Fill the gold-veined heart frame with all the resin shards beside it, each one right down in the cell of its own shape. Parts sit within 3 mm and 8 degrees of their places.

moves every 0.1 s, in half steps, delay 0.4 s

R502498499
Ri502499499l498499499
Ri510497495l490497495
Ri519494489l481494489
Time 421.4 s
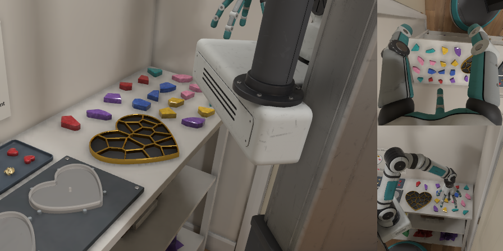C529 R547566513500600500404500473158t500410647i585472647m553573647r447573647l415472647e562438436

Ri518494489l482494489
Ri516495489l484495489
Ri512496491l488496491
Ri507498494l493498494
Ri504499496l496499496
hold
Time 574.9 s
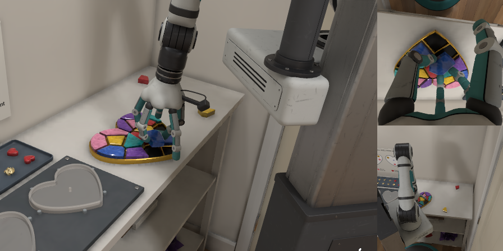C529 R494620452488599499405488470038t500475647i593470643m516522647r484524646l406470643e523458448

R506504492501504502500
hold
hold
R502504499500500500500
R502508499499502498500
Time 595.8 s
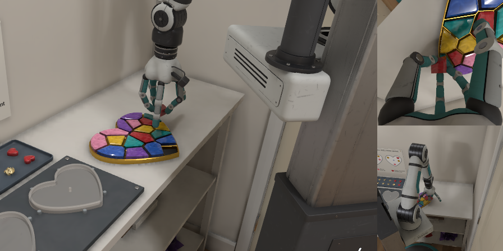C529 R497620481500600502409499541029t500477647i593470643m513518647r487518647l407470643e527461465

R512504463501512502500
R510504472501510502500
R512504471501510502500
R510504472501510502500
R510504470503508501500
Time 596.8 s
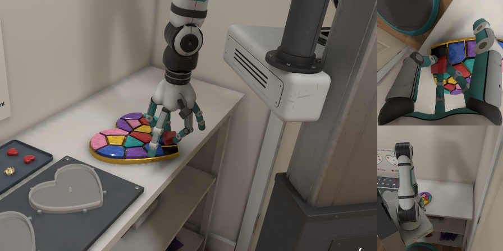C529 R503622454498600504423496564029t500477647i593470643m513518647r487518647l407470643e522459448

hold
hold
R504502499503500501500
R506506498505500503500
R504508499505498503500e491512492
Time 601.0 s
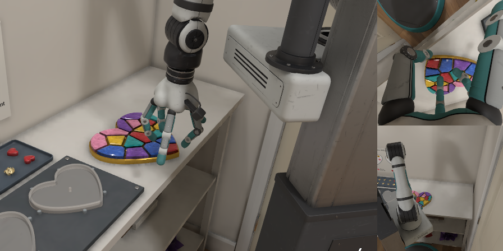C529 R504614441497600504408496539060t500462647i613463629m522531647r478531647l394466635e528452437

R508468397497422497500
R518482381497408497500
R526498381497404497500
R532508392497408497500
R531512411497418499500
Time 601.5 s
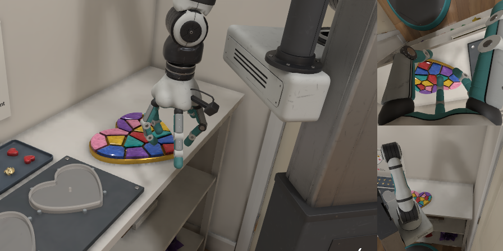C529 R504608426498600502400498499060t500462647i613463629m522531647r478531647l394466635e535448428

R525510440498440501500
R515506466498462501500
R506502486
R503500497500494500500
R503500501
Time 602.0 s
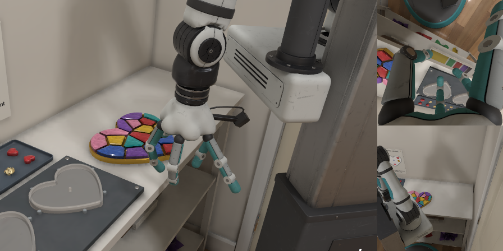C529 R511609400499600501428500430060t500462647i613463629m522531647r478531647l394466635e538449412

hold
hold
hold
hold
hold
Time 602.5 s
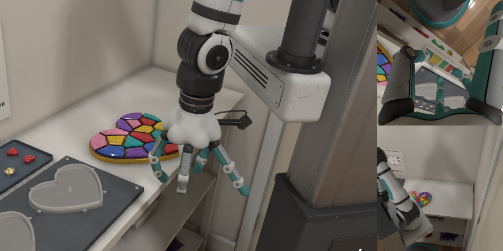C529 R512610398499600501434500425060t500462647i613463629m522531647r478531647l394466635e538449411

hold
hold
hold
hold
hold
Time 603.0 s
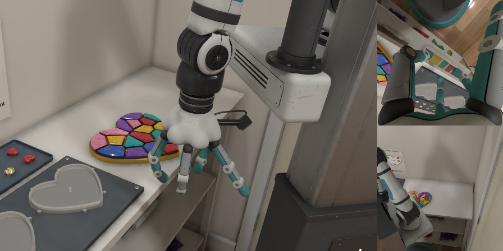C529 R512610398499600501434500425060t500462647i613463629m522531647r478531647l394466635e538449411

hold
hold
hold
hold
hold
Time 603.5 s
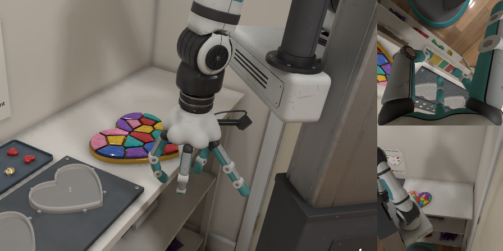C529 R512610398499600501434500425060t500462647i613463629m522531647r478531647l394466635e538449411

done
